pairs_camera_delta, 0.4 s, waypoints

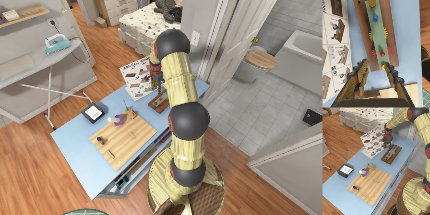R -34 -135 1057, 0 56 83, 62 65 -44, 45. Base. Camera 967, 0 -56 -83

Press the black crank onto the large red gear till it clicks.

position x=-120 y=+78 z=-60 rotation rx=-0.3 ry=-14.9 rz=-21.4 | base forward=+0 left=+0 turn_left=+0.0
